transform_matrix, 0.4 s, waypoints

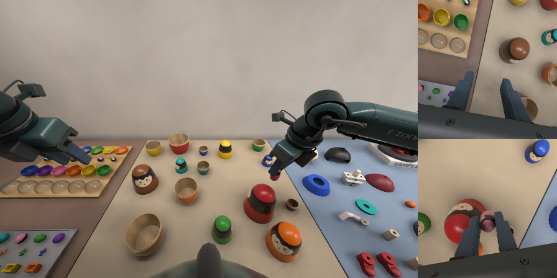R 400 -202 936, 16 10 -98, 55 -84 1, 23. L 356 319 1020, 33 0 -94, 1 -100 0, 41. Base. Head 0 36. Camera 117 0 1253, 81 0 -59, 0 -100 0
right matrix: 0.822 0.547 0.158 0.400 0.539 -0.837 0.096 -0.202 0.185 0.007 -0.983 0.936; gripper: 0.023
left matrix: 0.943 0.007 0.333 0.356 0.007 -1.000 0.001 0.319 0.333 0.002 -0.943 1.020; gripper: 0.041
base: 0.000 0.000 0.000
head: 0.000 0.628

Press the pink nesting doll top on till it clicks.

right matrix: 0.708 0.694 0.130 0.354 0.684 -0.720 0.121 -0.251 0.178 0.003 -0.984 0.902; gripper: 0.000
left matrix: 0.943 0.007 0.333 0.356 0.007 -1.000 0.001 0.319 0.333 0.001 -0.943 1.020
